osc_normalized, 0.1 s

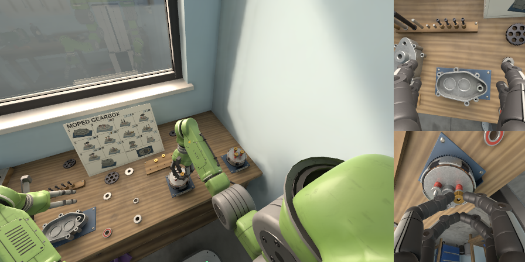R 454 -107 106, -19 24 -95, -78 -63 0, 11, tips 18 -14 145, 18 13 145, -18 6 142, -18 -5 142. L 511 393 165, 40 15 -91, 3 -99 -15, 126, tips 18 74 147, 18 -74 147, -18 -74 147, -18 74 147. Base. Camera 107 -33 764, 64 -28 -72, -41 -91 0

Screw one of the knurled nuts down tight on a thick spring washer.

[0.021, 0.006, -0.002, -0.001, -0.001, -0.355, 1.00, 0.000, -0.007, 0.005, 0.000, 0.000, 0.000, 0.000, 0.000, 0.000, 0.000, 0.000, 0.000, 0.000, 0.000, 0.000, 0.000, 0.000, 0.000, -1.00, 0.000, 0.000, 0.000, 0.000, 0.000, 0.000, 0.000, 0.000, 0.000, 0.000, 0.000, 0.000, 0.000, 0.000, 0.000]
